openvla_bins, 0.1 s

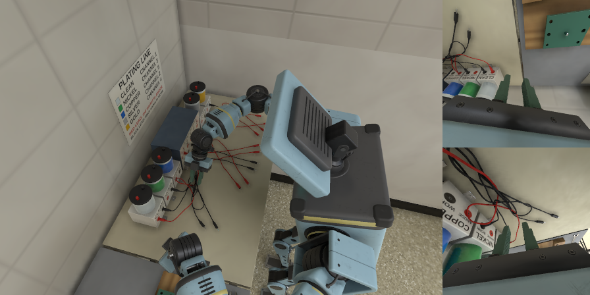R -113 148 1169, -15 88 44, 93 28 -24, 26. L -167 349 864, -36 39 85, -58 62 -53, 26. Base. Camera 1109, 1 -64 -77

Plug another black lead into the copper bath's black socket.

129 137 124 127 114 112 60 128 128 128 128 128 128 60 128 128 128
